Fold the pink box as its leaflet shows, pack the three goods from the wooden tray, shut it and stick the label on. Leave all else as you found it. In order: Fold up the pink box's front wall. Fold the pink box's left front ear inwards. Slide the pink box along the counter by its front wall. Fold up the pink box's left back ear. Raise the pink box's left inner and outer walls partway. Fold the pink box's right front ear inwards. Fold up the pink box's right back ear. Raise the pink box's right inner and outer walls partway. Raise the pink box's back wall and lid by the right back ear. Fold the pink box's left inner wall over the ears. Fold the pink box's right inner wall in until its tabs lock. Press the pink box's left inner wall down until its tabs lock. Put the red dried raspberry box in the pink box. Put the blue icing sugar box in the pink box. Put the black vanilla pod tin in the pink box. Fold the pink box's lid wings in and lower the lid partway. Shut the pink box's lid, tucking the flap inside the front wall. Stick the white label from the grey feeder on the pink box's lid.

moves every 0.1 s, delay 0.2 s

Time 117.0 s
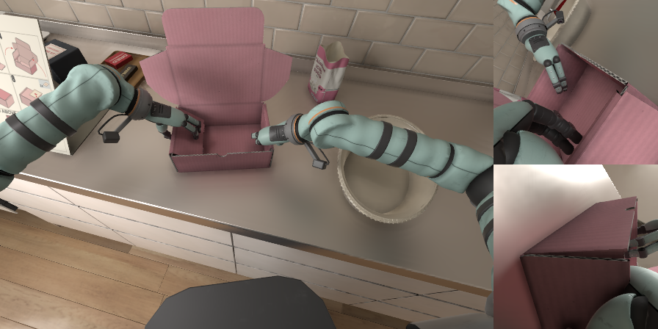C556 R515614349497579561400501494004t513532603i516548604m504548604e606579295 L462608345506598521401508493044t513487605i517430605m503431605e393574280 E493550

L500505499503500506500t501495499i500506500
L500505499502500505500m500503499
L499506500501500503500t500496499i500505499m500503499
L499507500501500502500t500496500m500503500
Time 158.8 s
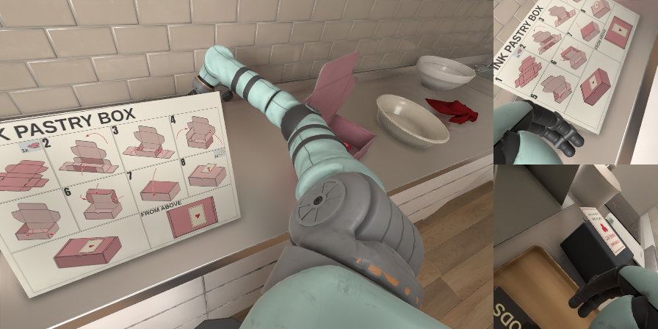C545 R466607392500600500409500458051t513508605i518571606m503572605e538571354 L416578239500600500491500400042t512488605i517433605m503433605e401543144 E445542

hold
R499498500
hold
hold
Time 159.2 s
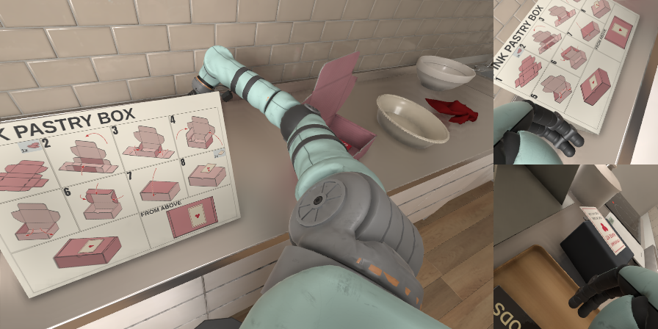C545 R466607392500600500409500458051t513508605i518571606m503572605e537571354 L416579239500600500491500400042t512488605i517433605m503433605e401543144 E445542

hold
R501509499t500501500m500499500
R502519499t500506500i500497500m500498500
R502522498t500504500i500496500m500496500
R502521498i500498500m500498500
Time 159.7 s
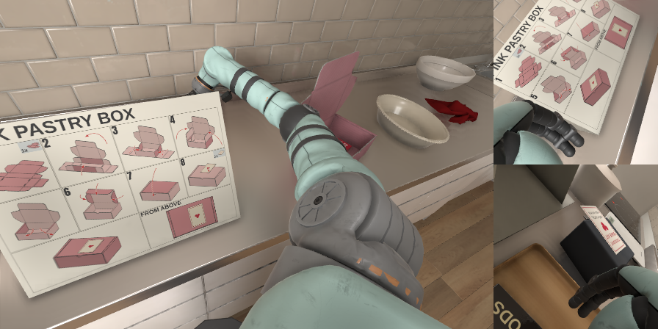C545 R466609392500600500409500458051t513508605i518571606m503571605e537572354 L416579239500600500491500400042t512488605i517433605m503433605e400543144 E445542

R502515499i500499500m500498500
R501509499t500503500i500498500
R500504499t500507499i500495499m500498499
Rt500499500i500499500m500499500
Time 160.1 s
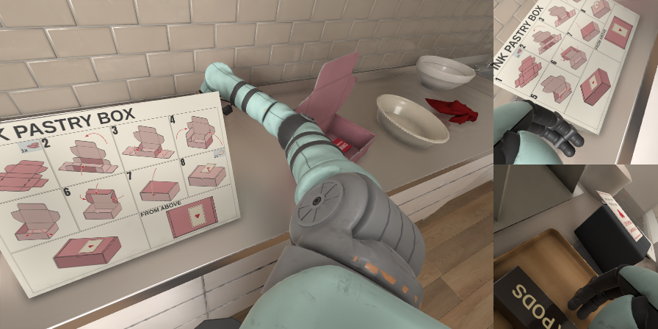C545 R466618392500600500409500458044t513512605i518568606m503569605e537576352 L416579239500600500491500400042t512488605i517433605m503433605e401543144 E445542

Ri500501500
Rt500501500i500498500m500498500
Rt500504500i500495500m500495500
Rt500505500
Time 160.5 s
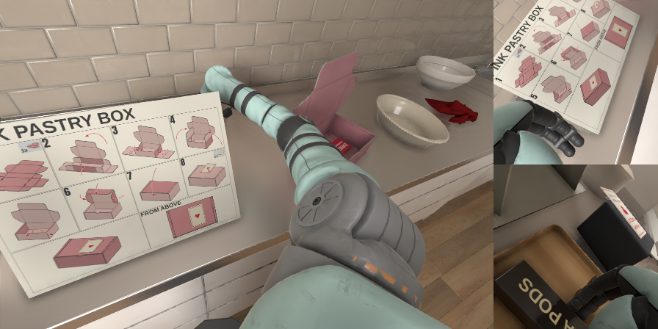C545 R466620392500600500409500458041t513513604i518566605m503567605e536577352 L416579239500600500491500400042t512488605i517433605m503433605e401543144 E445542

Rt500505500i500495500m500495500
Rt500499500i500499500m500495500
Rt500500499i500499500m500499500
Rt500505499i500497499
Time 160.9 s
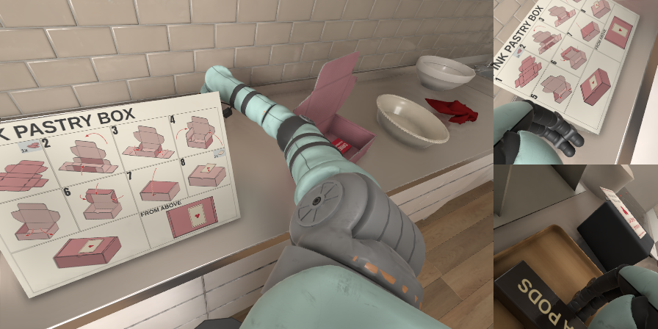C545 R466620392500600500409500458034t513516605i518562606m503563605e536577352 L416579239500600500491500400042t512488605i517433605m503433605e401543144 E445542

Rt501511498i500494498m500499499
Rt501513498i500493498m500498499
Ri500493499m500497499
Rt501511498
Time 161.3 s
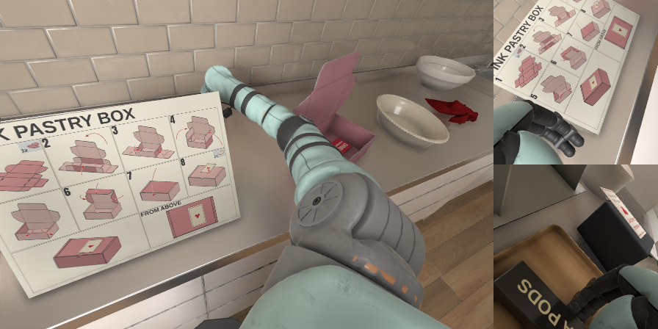C545 R466620392500600500409500458033t513516604i518561605m503562605e536577352 L416579239500600500491500400042t512488605i517433605m503433605e401543144 E445542

hold
hold
hold
R501498498
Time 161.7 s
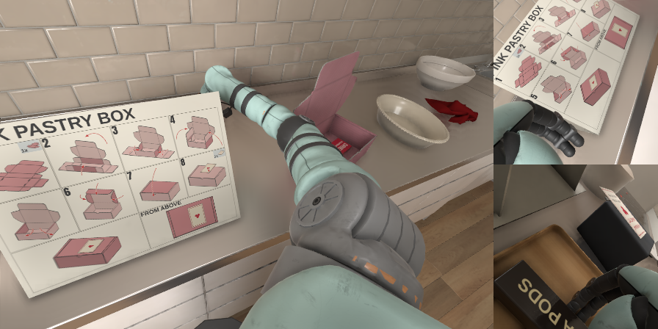C545 R466620392500600500409500458032t513517604i518561605m503562605e536577352 L416579239500600500491500400042t512488605i517433605m503433605e401543144 E445542

R501497498
hold
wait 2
R503478497
R506459495
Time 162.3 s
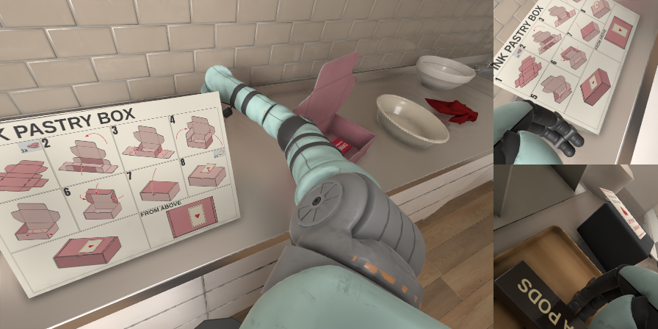C545 R466619392500600500409500458032t513517604i518561605m503562605e536577352 L416579239500600500491500400042t512488605i517433605m503433605e401543144 E445542

R511456493
R519460493
R532466493
R544473491
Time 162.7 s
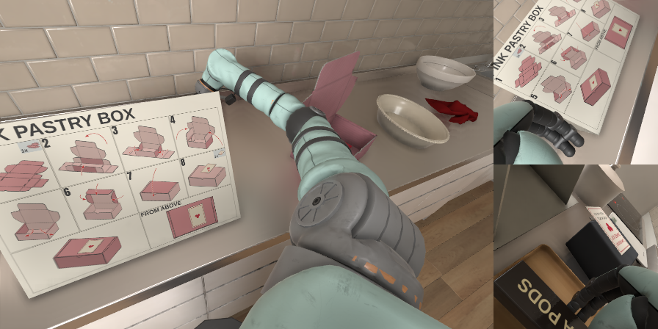C545 R469606390500600500409500458032t513517604i518561605m503562605e542570353 L416579239500600500491500400042t512488605i517433605m503433605e401543144 E445542

R549478487499501500500
R550483481499502500500
R546488472499503500500
R540492464499503500500e549488473
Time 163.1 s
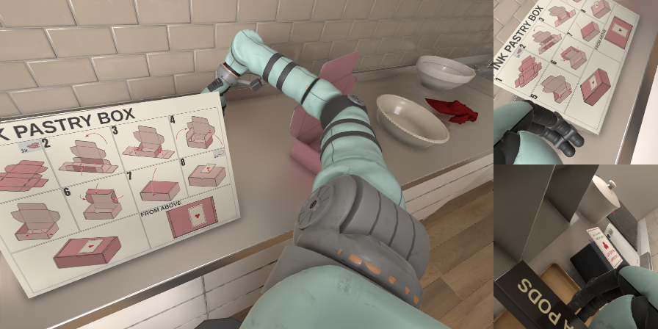C545 R486594387500600501409500459032t513517604i518561605m503562605e560561351 L416579239500600500491500400042t512488605i517433605m503433605e401543144 E445542

R536495458499503500500e544507471
R536497455499505500500e542517467
R536498454499506499500e541520462
R538498456499506499500
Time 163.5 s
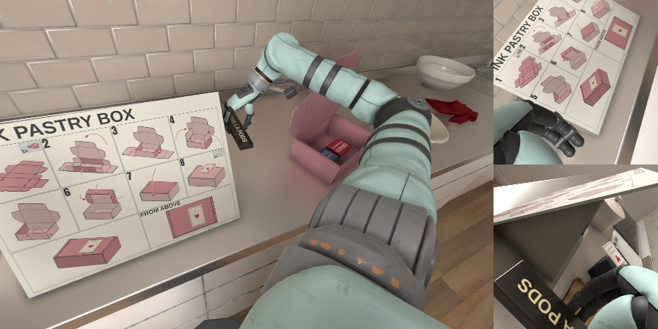C545 R504590372499600501407500464032t513517604i518561605m503562605e581557339 L416579239500600500491500400042t512488605i517433605m503433605e400543144 E445542

R541498463499509499500
R545499473499514500500
R551500485499518500500
R555500495499522499500
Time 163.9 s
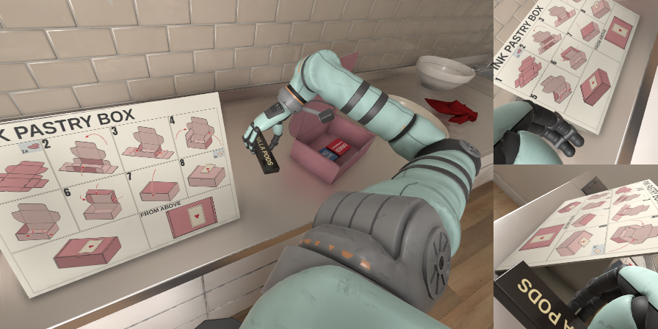C545 R520590354500600501403500474032t513517604i518561605m503562605e598565321 L415579239500600500491500400042t512488605i517433605m503433605e400543144 E445542

R557500501499524499500
R557500507500525500500e511509456
R553500516500525499500e503515472
R548502525500525499500e499514486
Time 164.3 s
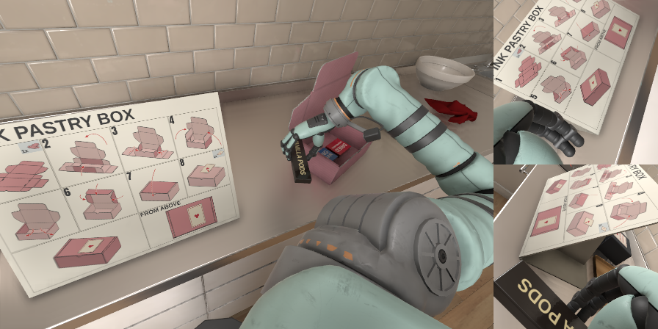C545 R543591351500600500400500506032t513517604i518561605m503562605e609569298 L415579239500600500491500400042t512488605i517433605m503433605e400543145 E445542

R542503535500526499500e498508499
R538504542500526499500
R536504545500525500500
R535504546501524500500
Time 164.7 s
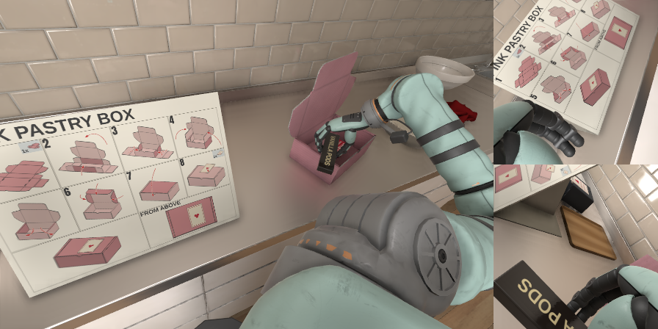C545 R564591362500600500409500542032t513517604i518561605m503562605e609574292 L415579239500600500491500400042t512488605i517433605m503433605e400543145 E445542

R533506548501518499500e491502526
R528508545501511499500e488502532
R517506528501506499500e492501520
Re497502506
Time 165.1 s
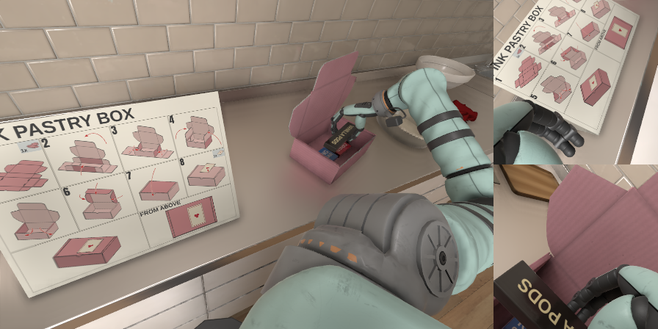C545 R578594383499600500428500569032t513517604i518561605m503562605e606574301 L415579239500600500491500400042t512488605i517433605m503433605e400543144 E445542

hold
hold
hold
hold
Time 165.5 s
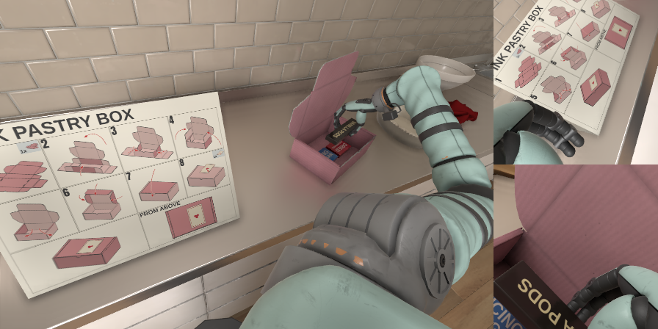C545 R582596390500600500431500573032t513517604i518561605m503562605e604574306 L415579239500600500491500400042t512488605i517433605m503433605e400543144 E445542

R501499500
hold
hold
hold
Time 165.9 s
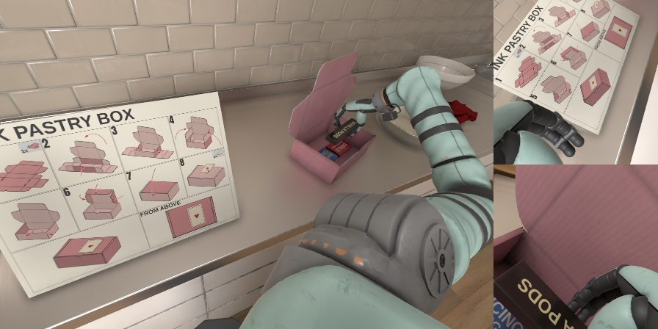C545 R582596390500600500431500573032t513517604i518561605m503562605e604575306 L415579239500600500491500400042t512488605i517433605m503433605e400543144 E445542

R498517501
R497536503
R498539503
R499534501
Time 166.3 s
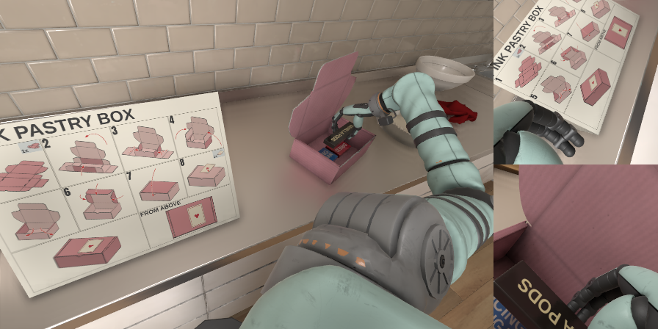C545 R582602391500600500431500573032t513517604i518561605m503562605e603577306 L415579239500600500491500400042t512488605i517433605m503433605e400543145 E445542

R499522499
R499510499t500507499i499494499
R500503498t500502500i500498500m500499500
Rt500499500i500501500m500501500
